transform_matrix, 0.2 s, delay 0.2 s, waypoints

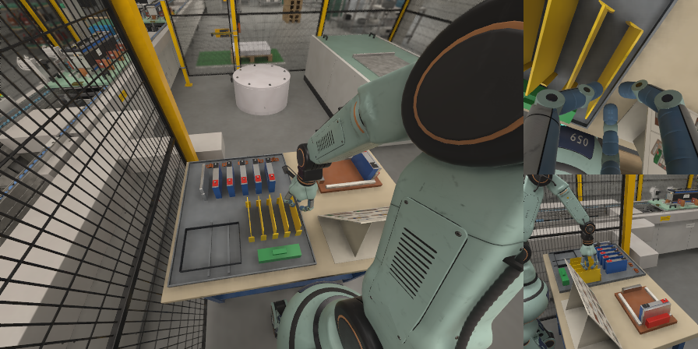R 356 18 128, 1 0 -100, 0 -100 0, 22, tips 0 -19 147, 16 9 146, -16 9 147. Base. Camera 44 200 705, 63 -9 -77, -14 -99 0
matrix: 1.000 0.001 0.005 0.356 0.001 -1.000 0.001 0.018 0.005 -0.001 -1.000 0.128; gripper: 0.022; thumb: 0.000 -0.019 0.147; index: 0.016 0.009 0.146; middle: -0.016 0.009 0.147
base: 0.000 0.000 0.000

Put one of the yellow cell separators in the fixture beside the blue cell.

matrix: 1.000 0.000 0.007 0.356 0.000 -1.000 0.002 0.018 0.007 -0.002 -1.000 0.126; index: 0.016 0.010 0.147; middle: -0.017 0.009 0.147
base: -0.001 0.000 0.000
